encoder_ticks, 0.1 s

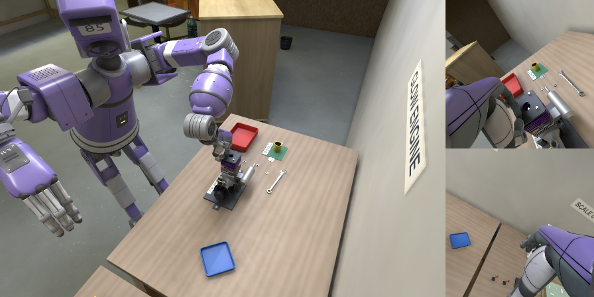R joints 29 113 20 105 105 -71 23, 446 -381 385, 0 0 -100, 100 0 0, 96, tips 15 -12 123, 21 106 124, 4 106 125, -13 107 122. L joints 136 11 -119 90 106 -103 170, 474 88 158, 1 0 -100, 17 -99 0, 0, tips 16 -35 106, 19 -56 108, 7 -45 63, -10 -43 56. Torso joints 442. Base. Camera 876 -425 796, -46 58 -68, 79 61 -1
2375,3332,2277,3241,3247,1237,2306,96,15,-12,123,21,106,124,4,106,125,-13,107,122,3596,2172,696,3077,3252,875,3983,0,16,-35,106,19,-56,108,7,-45,63,-10,-43,56,442,0,0,2048

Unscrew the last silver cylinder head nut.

2376,3332,2277,3241,3247,1237,2307,96,15,-12,123,21,106,124,4,106,125,-13,107,122,3602,2181,699,3111,3215,888,3931,2,16,-34,106,18,-58,108,7,-44,63,-10,-41,56,442,0,0,2048
